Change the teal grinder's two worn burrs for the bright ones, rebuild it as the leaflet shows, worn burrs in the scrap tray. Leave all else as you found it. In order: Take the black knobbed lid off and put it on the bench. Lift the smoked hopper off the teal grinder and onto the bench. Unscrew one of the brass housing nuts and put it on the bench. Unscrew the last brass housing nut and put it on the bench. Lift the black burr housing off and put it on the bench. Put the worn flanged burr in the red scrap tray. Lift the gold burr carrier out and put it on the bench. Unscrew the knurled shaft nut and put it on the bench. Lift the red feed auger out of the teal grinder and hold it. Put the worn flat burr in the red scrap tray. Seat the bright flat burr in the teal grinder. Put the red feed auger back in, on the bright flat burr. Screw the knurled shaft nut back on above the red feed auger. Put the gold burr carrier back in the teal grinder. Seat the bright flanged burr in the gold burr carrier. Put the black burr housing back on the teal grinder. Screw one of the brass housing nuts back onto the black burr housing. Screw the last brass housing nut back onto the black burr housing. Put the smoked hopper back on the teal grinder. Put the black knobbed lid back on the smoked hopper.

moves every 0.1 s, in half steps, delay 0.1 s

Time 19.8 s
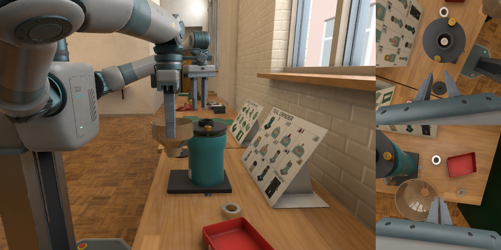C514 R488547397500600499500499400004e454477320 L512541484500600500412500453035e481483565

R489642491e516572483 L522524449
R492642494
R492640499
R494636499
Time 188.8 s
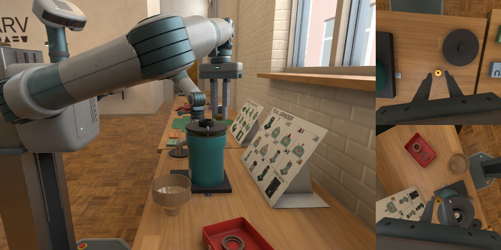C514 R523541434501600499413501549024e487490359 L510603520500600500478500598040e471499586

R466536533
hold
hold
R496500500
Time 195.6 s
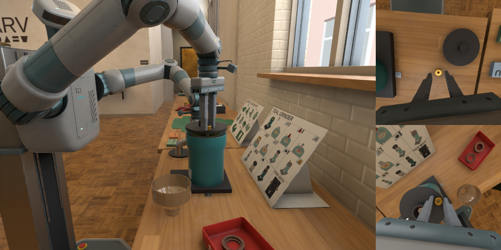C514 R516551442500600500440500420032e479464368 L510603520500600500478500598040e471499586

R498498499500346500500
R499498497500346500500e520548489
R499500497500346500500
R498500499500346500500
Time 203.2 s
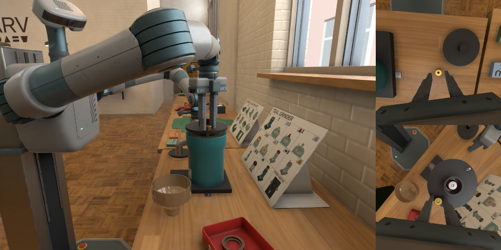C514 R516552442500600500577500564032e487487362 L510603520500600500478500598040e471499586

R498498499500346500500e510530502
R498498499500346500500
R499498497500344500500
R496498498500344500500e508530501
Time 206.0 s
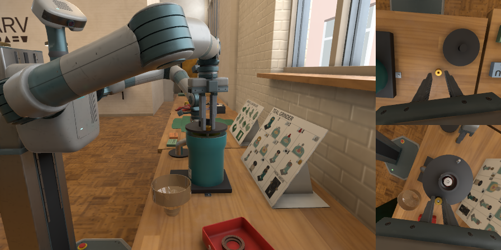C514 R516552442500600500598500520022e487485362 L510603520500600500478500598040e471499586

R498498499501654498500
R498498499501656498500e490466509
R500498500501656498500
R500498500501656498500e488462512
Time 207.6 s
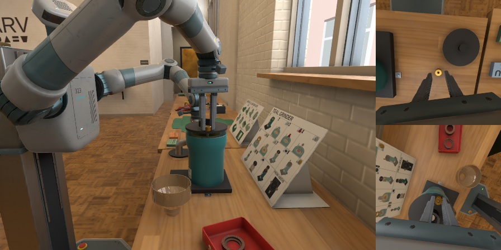C514 R516552442500600500403500476025e477460370 L510603520500600500478500598040e471499586

R499498497500364500500
R499498497500350500500
R497498497500348500500e523552482
R496500498500346500500
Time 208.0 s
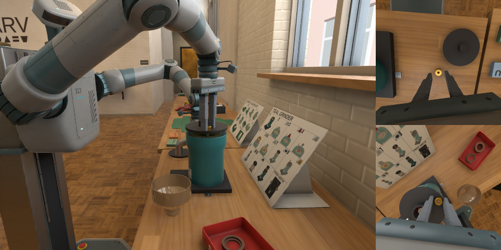C514 R516552442500600500440500420032e480466367 L510603520500600500478500598040e471499586

R498500499500346500500e521546487
R498500499500346500500
R498498499500346500500
R498498499500346500500e517544492
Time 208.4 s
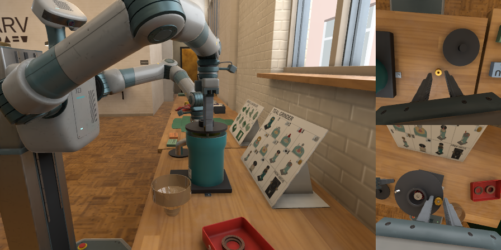C514 R516552442500600500519500402032e483473364 L510603520500600500478500598040e471499586

R498498499500346500500
R499498497500346500500e513538495
R497498497500344500500
R499500497500344500500
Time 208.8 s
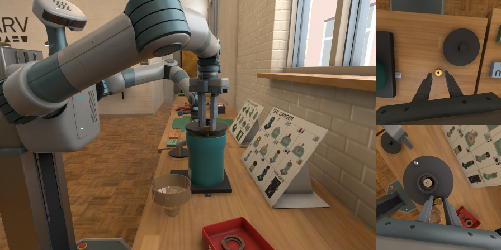C514 R516552442500600500585500447032e485479363 L510603520500600500478500598040e471499586

R496498498500344500500e512536497
R498500499500346500500
R498498499500346500500
R496500498500346500500e511532500
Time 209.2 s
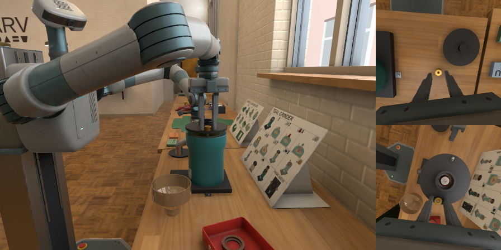C514 R516552442500600500596500527032e487485362 L510603520500600500478500598040e471499586

R498498499501360498500
R498498499501432498500
R498498499501518498482
R498498499500588500500e496484505
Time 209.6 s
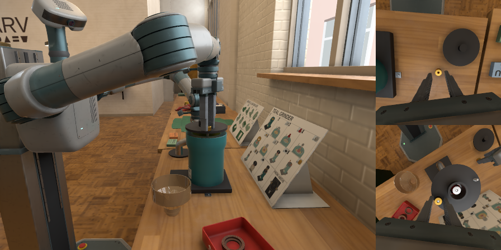C514 R516552442500600500562500578027e488489362 L510603520500600500478500598040e471499586

R498498499500622500500
R498498499500634500500
R498498499500638500500e493472506
R498498499500640500490
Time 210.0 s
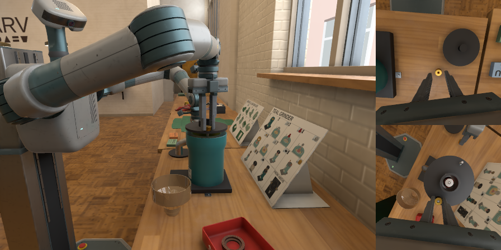C514 R516552442500600500596500528022e487486362 L510603520500600500478500598040e471499586

R498498499500640500500
R498498499500640500500e491468507
R498498499500640500500
R498498499500640500500
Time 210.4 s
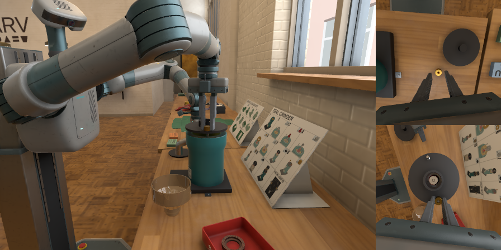C514 R516552442500600500589500455022e486482362 L510603520500600500478500598040e471499586

R498498499500640500500e489466511
R498498499500640500500
R498498499500640500500
R498498499500640500500e487464514
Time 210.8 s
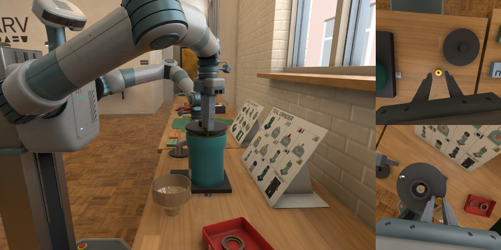C514 R516552442500600500535500406022e484476363 L510603520500600500478500598040e471499586

R498498499498640499500
R499498497498640499500
R499498497498636499500e486462518
R498498499500470500500
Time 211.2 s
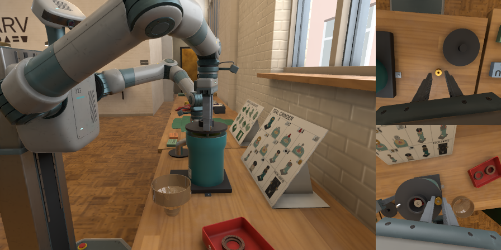C514 R516552442500600500463500407022e482470365 L510603520500600500478500598040e471499586

hold
hold
hold
hold
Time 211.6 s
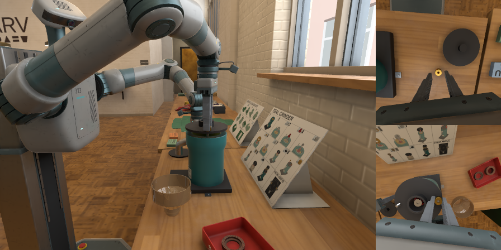C514 R516552442500600500477500403022e482471365 L510603520500600500478500598040e471499586

R498498499501536498500e496488505 L498516499
R498498499501578498500 L497532497
R498498499501582498500 L497544497
R498498499500558500513 L499544497
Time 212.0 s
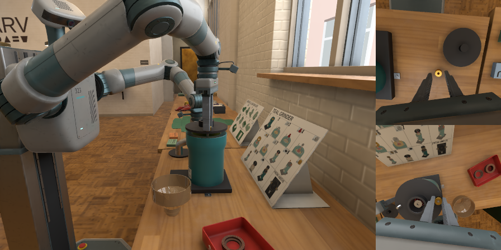C514 R516552442500600500462500407022e482470365 L510606520499600500478500598040e471500586

L499532497
hold
hold
R497494497 L498500499500500500474
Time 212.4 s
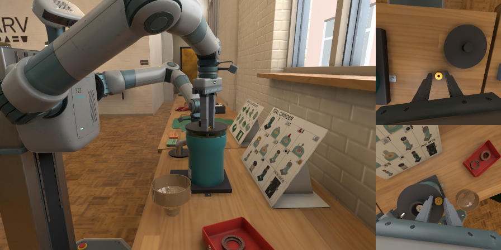C514 R516552442500600500446500416035e481468366 L510611520500600500478500598040e473504585

R497468497 L498496499
R494442489e483476493
R476432459500492500500e468470462
R454440424500484500500e453476426 L498494499
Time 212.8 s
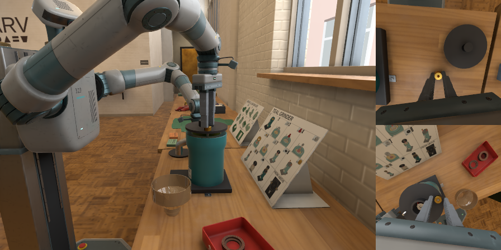C514 R516547442500600500446500416035e480467366 L510611520499600500478500598022e473504585

R436460394500476500500e445490394 L497492497501500498490
R429478376500474500500e439506378 L497486497501498498500
R425490370500472500500e435518372 L499462497500490500500
R423500369499472502500e431526372 L500434500500480500500
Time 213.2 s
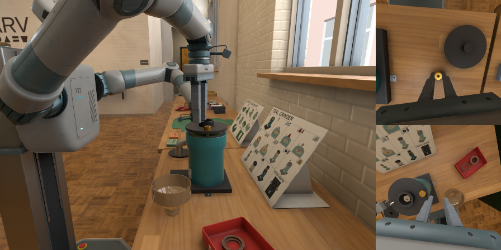C514 R507541426501600501456501410035e472463352 L510610520500600500478500597022e473503585

R424514372499470502500e429536376 L500396500500468500500
R426532377499468502500 L498370499500458500500
R432560388499466502500 L497354497500450500500
R441586403499464502500 L499348493502444501500e475420498
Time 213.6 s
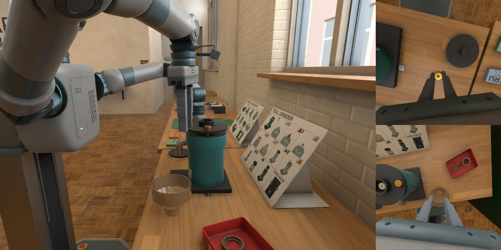C514 R496543407501600501471501404035e460468332 L511595520500600499461501592022e470497587

R455610426499462502500 L499348491501438503500e476416490
R468626447500462500500 L501346487501434503500e476412485
R478636469498464499500 L501346483499428502500
R486636483498468499500e521570487 L501346477500426500500
